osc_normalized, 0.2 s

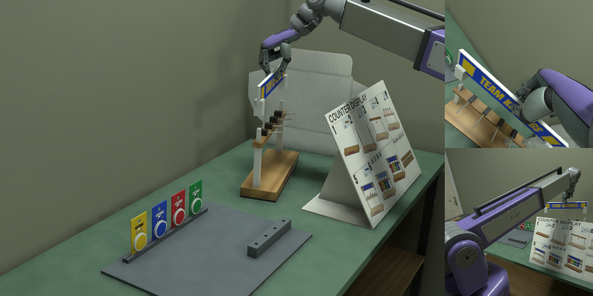R 797 -146 307, 1 2 -100, 93 36 2, 4, tips 16 39 122, 23 59 122, 6 56 123, -8 29 64, -17 31 56. Base. Camera 79 1247 697, 50 -79 -36, -84 -54 2

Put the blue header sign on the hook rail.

[0.009, -0.023, -0.105, 0.002, -0.008, 0.013, 1.00, 0.000, 0.000, 0.000, 0.000, 0.000, 0.000, 0.000, 0.000, 0.000, 0.000, 0.000, 0.000, 0.000, 0.000, 0.000, 0.000, 0.000, 0.000]
